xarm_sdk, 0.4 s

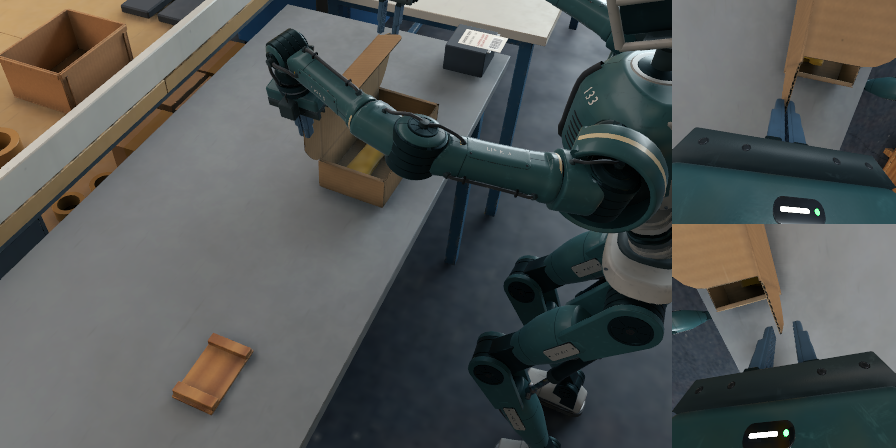R 622 -188 203, 0 21 -98, 100 -2 -1, 26. L 614 214 189, -2 -21 -98, -100 2 1, 2. Base. Camera 41 1148 1046, 33 -61 -72, -88 -47 -1
right.set_servo_cartesian([622.0, -188.3, 203.2, -179.4, -12.1, 88.6])
right.set_gripper_position(199)
left.set_servo_cartesian([614.4, 214.0, 188.8, 179.3, -12.3, -90.8])
left.set_gripper_position(14)
base.move(0.0, 0.0, 0.0)

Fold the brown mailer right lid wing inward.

right.set_servo_cartesian([621.2, -185.4, 187.2, -177.9, -11.6, 88.3])
left.set_servo_cartesian([614.0, 214.0, 189.2, 179.3, -12.3, -90.8])
left.set_gripper_position(0)
base.move(0.1, 0.0, 0.0)
